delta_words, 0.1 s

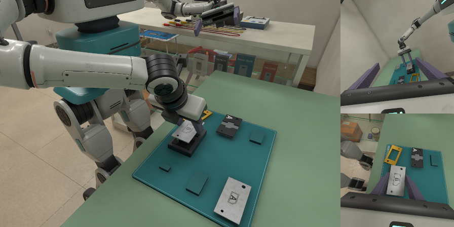R 54 388 473, 28 84 46, 85 1 -53, 55. L 158 188 774, -24 7 -97, -91 34 25, 128. Base. Camera 457, 0 59 81, 100 1 0

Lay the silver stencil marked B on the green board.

R left 1 down 3 away 2 ccw 1 close 6 L right 0
